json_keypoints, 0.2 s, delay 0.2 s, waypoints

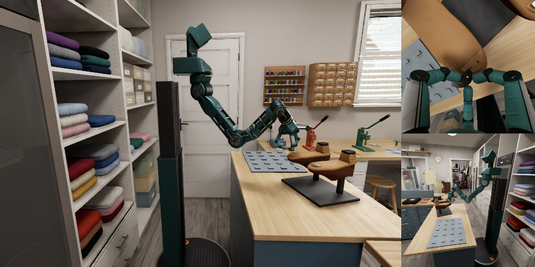R 542 -143 1113, 10 2 -100, -85 -51 -9, 24, tips 0 -23 137, 16 9 135, -17 10 136. Base. Camera 161 -1211 1433, -7 98 -21, 100 7 -2
{"arm": {"points": [530.5, -145.4, 1232.7, 560.7, -131.6, 1115.4, 523.4, -154.1, 1111.3], "thumb": [0.0, -23.4, 137.0], "index": [15.6, 9.0, 135.4], "middle": [-16.6, 9.6, 135.7]}, "base": [0.0, 0.0, 0.000]}

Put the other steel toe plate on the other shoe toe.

{"arm": {"points": [520.9, -165.8, 1228.7, 544.7, -155.8, 1110.6, 519.5, -171.0, 1107.9], "thumb": [0.0, -12.4, 129.3], "index": [12.6, 3.0, 132.5], "middle": [-11.6, 0.6, 130.8]}}
